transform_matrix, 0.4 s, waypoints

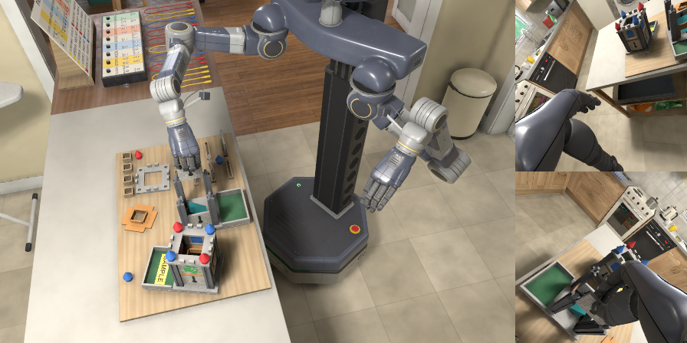R 551 -48 226, 1 0 -100, 32 95 1, 1, tips 15 37 124, 21 55 126, 4 53 124, -12 49 122, -28 50 109. L 275 411 279, 0 0 -100, -100 0 0, 96, tips 15 12 123, 21 -106 124, 4 -106 125, -13 -107 122, -28 -104 102. Base. Camera 970 745 1219, -41 -49 -77, -74 67 -3
right matrix: -0.948 0.317 0.014 0.551 0.317 0.948 0.003 -0.048 -0.012 0.007 -1.000 0.226; gripper: 0.001; thumb: 0.015 0.037 0.124; index: 0.021 0.055 0.126; middle: 0.004 0.053 0.124; ring: -0.012 0.049 0.122; little: -0.028 0.050 0.109
left matrix: 0.000 -1.000 -0.002 0.275 -1.000 0.000 -0.001 0.411 0.001 0.002 -1.000 0.279; gripper: 0.096; thumb: 0.015 0.012 0.123; index: 0.021 -0.106 0.124; middle: 0.004 -0.106 0.125; ring: -0.013 -0.107 0.122; little: -0.028 -0.104 0.102
base: 0.000 0.000 0.000

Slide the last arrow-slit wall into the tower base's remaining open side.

right matrix: -0.948 0.317 0.015 0.550 0.317 0.948 0.004 -0.048 -0.013 0.009 -1.000 0.218; gripper: 0.000; thumb: 0.015 0.050 0.120; index: 0.020 0.046 0.122; middle: 0.005 0.050 0.123; ring: -0.012 0.046 0.121
